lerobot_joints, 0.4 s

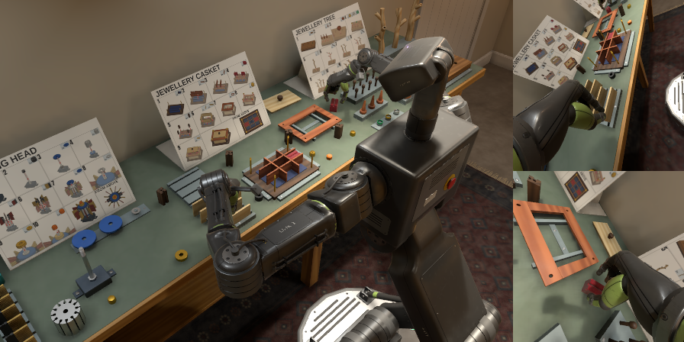R joints 59 49 -47 50 89 -63 -46, 606 -432 57, 1 0 -100, 83 55 1, 27, tips 15 17 125, 16 75 125, 7 44 74, -10 40 66, -22 39 60. L joints 70 90 -78 123 100 -48 -23, 369 303 124, -1 -1 -100, -64 76 -1, 0, tips 15 -39 124, 17 -51 125, 6 -44 68, -10 -41 61, -21 -40 55. Torso joints 394. Base. Camera -391 886 1125, 56 -50 -67, -67 -74 -1
{"right_j1.pos": 59.1, "right_j2.pos": 49.4, "right_j3.pos": -47.4, "right_j4.pos": 50.5, "right_j5.pos": 89.4, "right_j6.pos": -62.5, "right_j7.pos": -46.4, "right_grip.pos": 28, "right_thumb_x.pos": 15.2, "right_thumb_y.pos": 17.2, "right_thumb_z.pos": 124.5, "right_index_x.pos": 15.5, "right_index_y.pos": 75.2, "right_index_z.pos": 125.4, "right_middle_x.pos": 6.5, "right_middle_y.pos": 43.7, "right_middle_z.pos": 74.2, "right_ring_x.pos": -9.9, "right_ring_y.pos": 40.1, "right_ring_z.pos": 66.3, "right_little_x.pos": -21.5, "right_little_y.pos": 39.1, "right_little_z.pos": 59.8, "left_j1.pos": 70.2, "left_j2.pos": 90.3, "left_j3.pos": -78.1, "left_j4.pos": 123.0, "left_j5.pos": 100.3, "left_j6.pos": -48.2, "left_j7.pos": -23.0, "left_grip.pos": 0, "left_thumb_x.pos": 14.9, "left_thumb_y.pos": -39.1, "left_thumb_z.pos": 124.2, "left_index_x.pos": 17.4, "left_index_y.pos": -50.8, "left_index_z.pos": 125.4, "left_middle_x.pos": 6.1, "left_middle_y.pos": -43.8, "left_middle_z.pos": 68.4, "left_ring_x.pos": -9.9, "left_ring_y.pos": -41.0, "left_ring_z.pos": 61.0, "left_little_x.pos": -21.2, "left_little_y.pos": -40.0, "left_little_z.pos": 55.1, "t1.pos": 394.3, "forward.pos": 0.0, "left.pos": 0.0, "turn_left.pos": 0.0}

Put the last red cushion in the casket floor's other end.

{"right_j1.pos": 57.2, "right_j2.pos": 47.8, "right_j3.pos": -46.8, "right_j4.pos": 47.9, "right_j5.pos": 89.7, "right_j6.pos": -60.4, "right_j7.pos": -49.1, "right_grip.pos": 18, "right_thumb_x.pos": 15.3, "right_thumb_y.pos": 23.6, "right_thumb_z.pos": 124.5, "right_index_x.pos": 15.6, "right_index_y.pos": 67.2, "right_index_z.pos": 125.4, "right_middle_x.pos": 6.5, "right_middle_y.pos": 43.7, "right_middle_z.pos": 74.3, "right_ring_x.pos": -9.9, "right_ring_y.pos": 40.2, "right_ring_z.pos": 66.3, "right_little_x.pos": -21.3, "right_little_y.pos": 39.1, "right_little_z.pos": 59.8, "left_j1.pos": 70.0, "left_j2.pos": 90.9, "left_j3.pos": -78.0, "left_j4.pos": 122.2, "left_j5.pos": 101.6, "left_j6.pos": -48.3, "left_j7.pos": -24.9, "left_grip.pos": 0, "left_thumb_x.pos": 14.9, "left_thumb_y.pos": -42.4, "left_thumb_z.pos": 123.2, "left_index_x.pos": 17.4, "left_index_y.pos": -47.4, "left_index_z.pos": 124.3, "left_middle_x.pos": 6.0, "left_middle_y.pos": -43.8, "left_middle_z.pos": 69.0, "left_ring_x.pos": -10.1, "left_ring_y.pos": -40.4, "left_ring_z.pos": 61.3, "left_little_x.pos": -21.2, "left_little_y.pos": -39.3, "left_little_z.pos": 56.0, "t1.pos": 394.3, "forward.pos": 0.0, "left.pos": 0.1, "turn_left.pos": 0.0}
